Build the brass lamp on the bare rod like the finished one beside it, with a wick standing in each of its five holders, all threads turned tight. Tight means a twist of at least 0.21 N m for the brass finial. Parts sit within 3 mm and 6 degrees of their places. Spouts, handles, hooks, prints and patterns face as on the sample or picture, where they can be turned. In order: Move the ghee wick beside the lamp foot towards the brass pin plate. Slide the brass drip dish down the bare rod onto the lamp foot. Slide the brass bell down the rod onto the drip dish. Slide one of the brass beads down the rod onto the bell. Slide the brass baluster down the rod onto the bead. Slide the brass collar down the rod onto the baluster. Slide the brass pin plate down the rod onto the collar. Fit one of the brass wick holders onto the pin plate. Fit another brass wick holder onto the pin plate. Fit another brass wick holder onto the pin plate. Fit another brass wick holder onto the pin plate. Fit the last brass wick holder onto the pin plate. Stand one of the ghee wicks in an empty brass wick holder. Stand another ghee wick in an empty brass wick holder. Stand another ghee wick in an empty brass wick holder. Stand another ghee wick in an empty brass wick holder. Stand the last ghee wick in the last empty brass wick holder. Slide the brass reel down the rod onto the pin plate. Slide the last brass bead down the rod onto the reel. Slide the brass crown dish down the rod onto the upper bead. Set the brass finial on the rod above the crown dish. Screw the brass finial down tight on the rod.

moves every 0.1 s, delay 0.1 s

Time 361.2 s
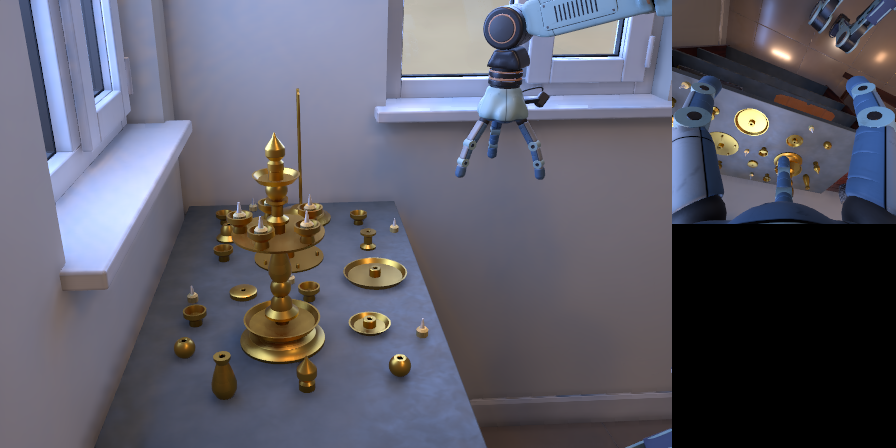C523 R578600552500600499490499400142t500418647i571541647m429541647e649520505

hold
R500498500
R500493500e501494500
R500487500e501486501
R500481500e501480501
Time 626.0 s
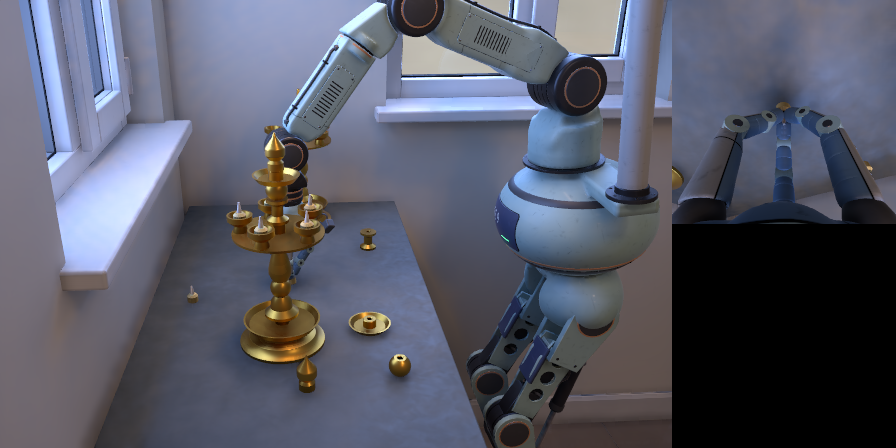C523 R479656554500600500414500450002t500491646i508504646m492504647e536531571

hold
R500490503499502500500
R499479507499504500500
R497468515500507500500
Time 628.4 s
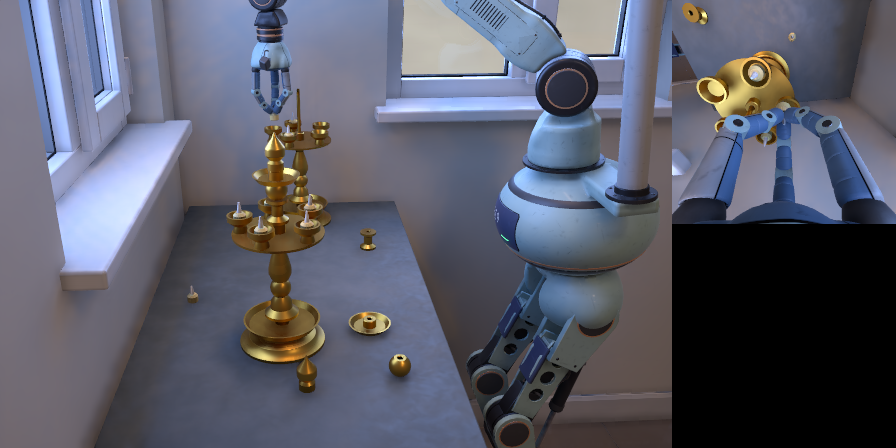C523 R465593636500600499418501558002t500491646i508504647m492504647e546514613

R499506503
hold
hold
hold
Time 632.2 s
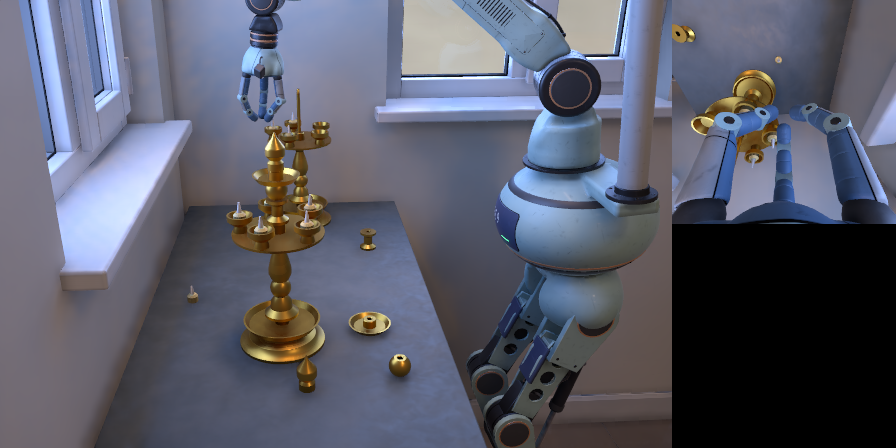C523 R460592614491600502413491548016t500484646i514508647m486508647e549507602

R486520456499492504500
R486522457499491504500
R487524458499491504500
R486525457499491505500
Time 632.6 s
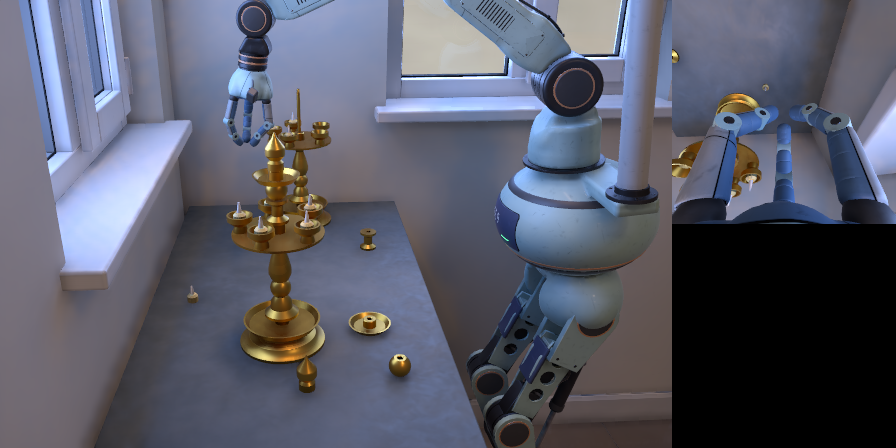C523 R453602593485599499407486535016t500484646i514508647m486508647e545512593

R486526458499491505500
R486526458499491504500
R486526458499491504500
R486525459499491505500
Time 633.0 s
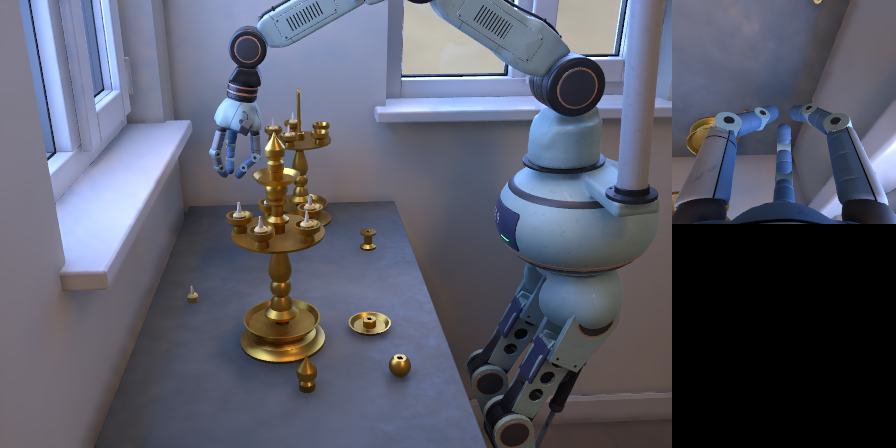C523 R447614574479598496404481522016t500484646i514508647m486508647e540520585

R487526460500491505500
R487526460500492504500
R487528459500492504500
R486529460500492504500
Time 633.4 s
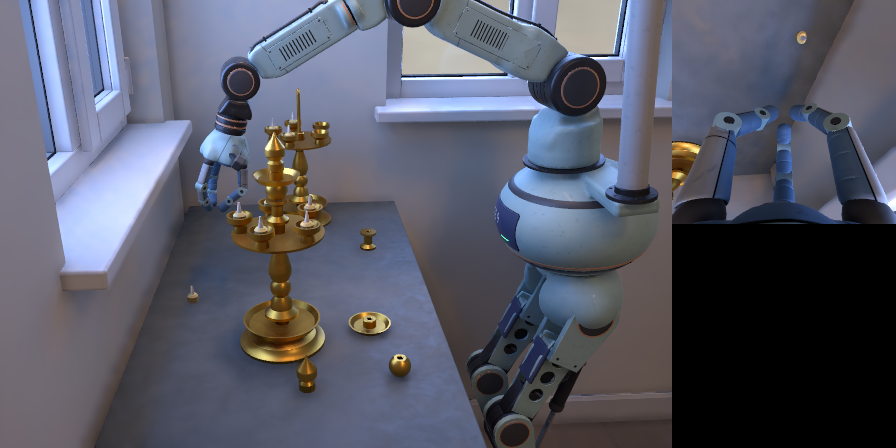C523 R441623559475597494404476512016t500484646i514508647m486508647e536527579

R487531461500493504500
R488533463500494504500
R490533467500495504500
R493529476500496503500
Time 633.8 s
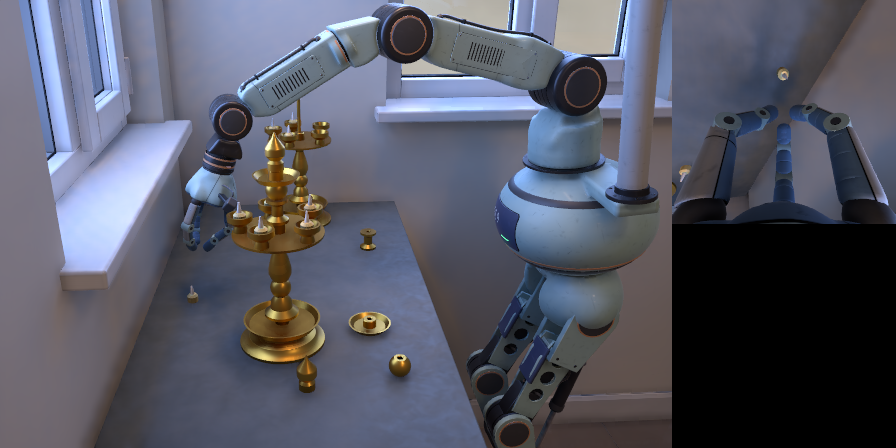C523 R435639541470595492405470501016t500484646i514508647m486508647e531546569

R496524485500497502500
R498514493
R499506498
R499501500
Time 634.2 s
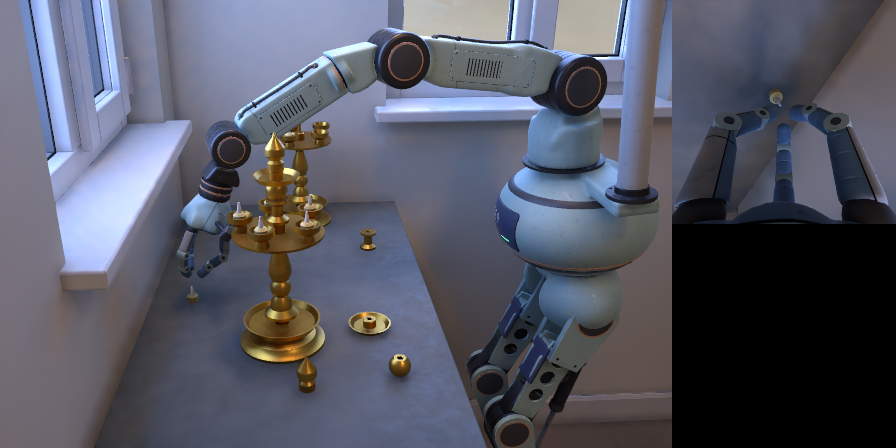C523 R434646536469595491405468498016t500484646i514508647m486508647e530553566

hold
hold
hold
R499507499
R498514499
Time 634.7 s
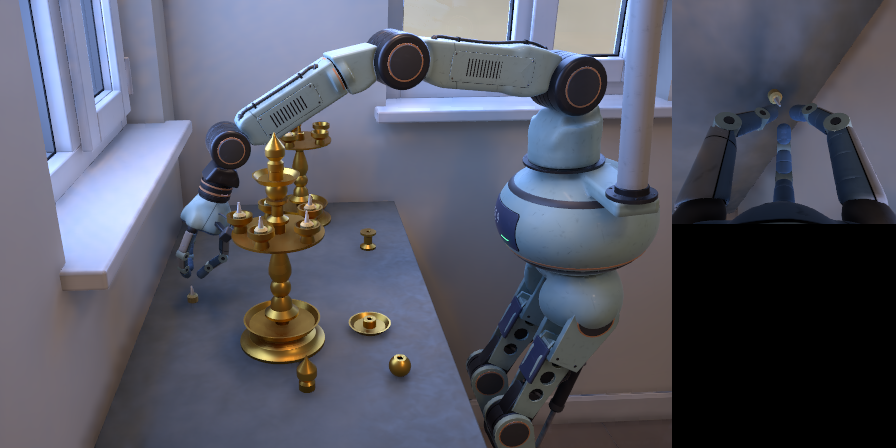C523 R434646536469594491405468498016t500484646i514508647m486508647e530553566

R498519499
R498518499
R499515499
R500511500
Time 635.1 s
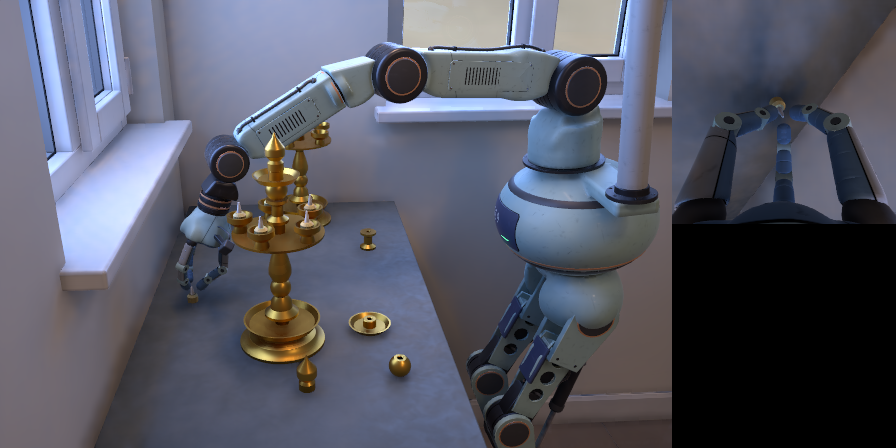C523 R433654536469595491405468498016t500484646i514508647m486508647e529562566

R500506500
hold
hold
Rt500505500i495497500m505497500
